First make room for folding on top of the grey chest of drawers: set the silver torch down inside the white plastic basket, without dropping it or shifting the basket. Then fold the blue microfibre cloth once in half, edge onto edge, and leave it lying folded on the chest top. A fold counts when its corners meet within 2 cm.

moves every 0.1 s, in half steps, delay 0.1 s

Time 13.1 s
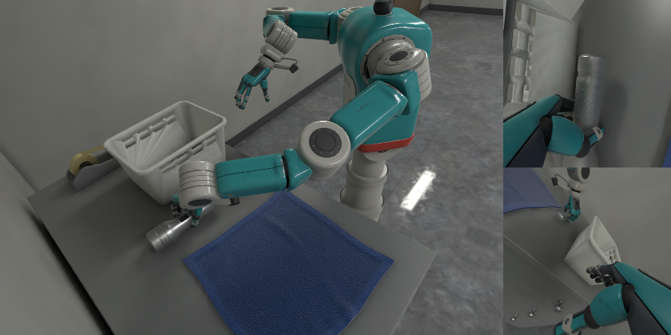C541 R489590413488599492417486445063t510492581i514569582m503570583r492570580l481569568e512563480 L453613341475595480537490408011t514479580i513459581m505458582r491457579l482460572e518576342

L509442505501496498500
L517418514503480495500e515470477
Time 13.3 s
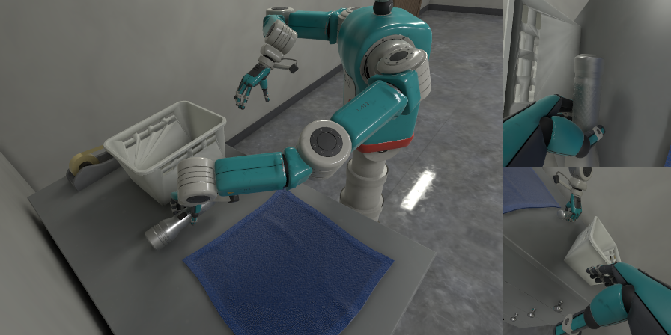C541 R489590413488599492417486445063t510492581i514569582m503570583r492570580l481569568e512563480 L453609341475595480537490408011t514479580i513459581m505459582r491457580l482460572e518575342

L528406527505462491500t498466476i499521490r501507498l504501499
L532404541504452489500
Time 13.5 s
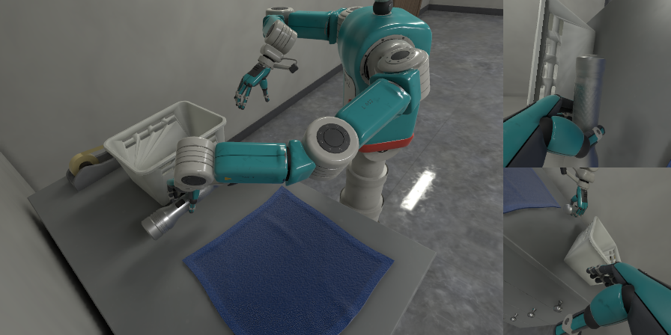C541 R489590413488599492417486445063t510492581i514569582m503570583r492570580l481569568e512563480 L455601343480596479545490411011t514479580i513459581m505459582r491456580l483460571e520572339

L529408551505448487500
L521414562507446488500i498520491l504501499
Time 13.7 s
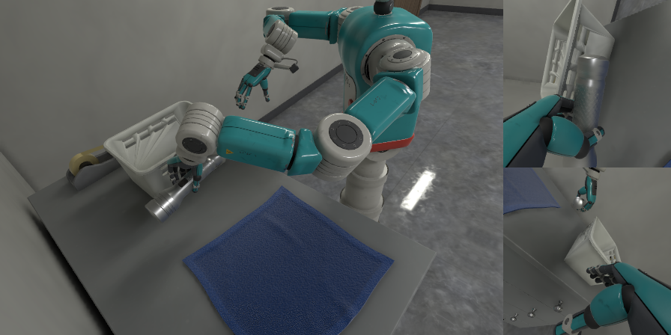C541 R489590413488599492417486445063t510492581i514569582m503570583r492570580l481569568e512563480 L459591347488597477560489421011t512480581i514460581m505459582r492456580l483458571e522569335

L516420571507446488500
L510428581508448490500
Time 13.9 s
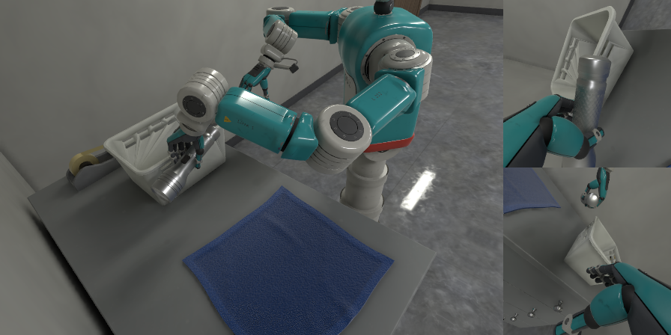C541 R489590413488599492417486445063t510492581i514569582m503570583r492570580l481569568e513563480 L461582353497597478574488434011t511480581i515460581m505459582r492455580l483457571e522566336

L501436590507450492500t501465477i498518491m498513493r501509497l503503499
L489448597508452493500
